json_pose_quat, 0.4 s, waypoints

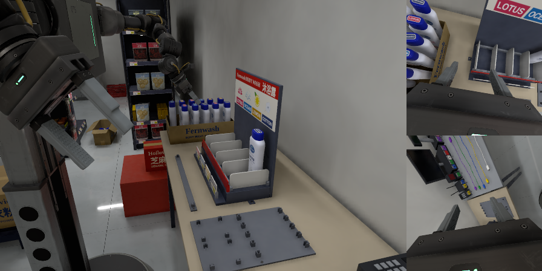R 312 -562 475, 63 -14 -77, -75 16 -64, 70. L 485 354 288, 60 6 -80, 10 -99 0, 72. Base. Camera 417 -879 607, 7 92 -38, 100 -8 -1
{"right": {"position": [0.312, -0.562, 0.475], "rotation": [0.214, -0.590, 0.732, -0.266], "gripper": 0.070}, "left": {"position": [0.485, 0.354, 0.288], "rotation": [0.017, -0.946, -0.049, -0.319], "gripper": 0.072}, "base": [0.000, 0.000, 0.000]}

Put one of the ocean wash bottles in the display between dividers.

{"right": {"position": [0.312, -0.563, 0.475], "rotation": [0.214, -0.589, 0.732, -0.266]}, "left": {"position": [0.434, 0.445, 0.274], "rotation": [0.013, -0.942, -0.043, -0.334], "gripper": 0.079}}
